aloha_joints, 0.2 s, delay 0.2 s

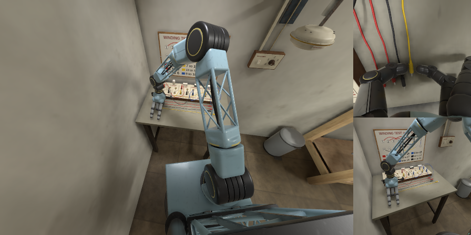R joints -3 46 24 98 -22 43 -119, 692 252 8, -6 2 -100, -91 40 7, 18, tips 0 -22 160, 30 125 157, 0 19 161, -30 125 157. Torso joints 445. Base. Camera 12 195 786, 58 -7 -81, -12 -99 0
[-0.057, 0.803, 0.425, 1.714, -0.378, 0.759, -2.068, 0.12, 0.000, -0.022, 0.160, 0.030, 0.125, 0.157, 0.000, 0.019, 0.161, -0.030, 0.125, 0.157, 0.445, 0.000, 0.000, 0.000]

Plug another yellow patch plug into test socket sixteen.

[-0.064, 0.789, 0.429, 1.748, -0.375, 0.743, -2.052, 0.11, 0.000, -0.022, 0.160, 0.030, 0.125, 0.157, 0.000, 0.018, 0.160, -0.030, 0.125, 0.157, 0.445, 0.000, 0.000, 0.000]
